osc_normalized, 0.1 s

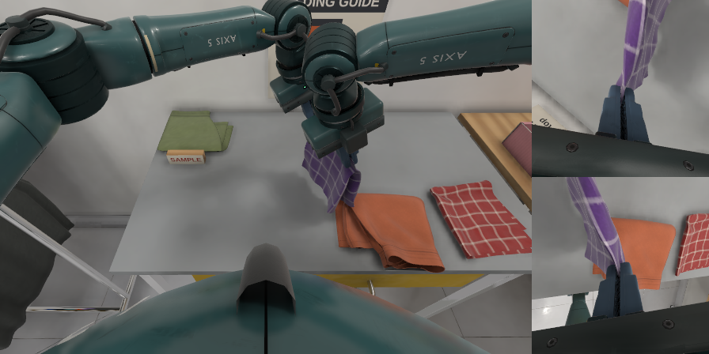R 432 -150 978, 12 -36 -92, 29 -88 38, 3. L 550 -103 977, 12 -36 -92, -30 87 -38, 3. Base. Head 0 50. Camera 106 0 1313, 64 0 -76, 0 -100 0

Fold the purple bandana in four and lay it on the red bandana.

[0.000, 0.000, 0.000, 0.000, 0.000, 0.000, 0.94, 0.000, 0.000, 0.000, 0.000, 0.000, 0.000, 0.94, 0.004, -0.020, -0.006, 0.000, 0.000]
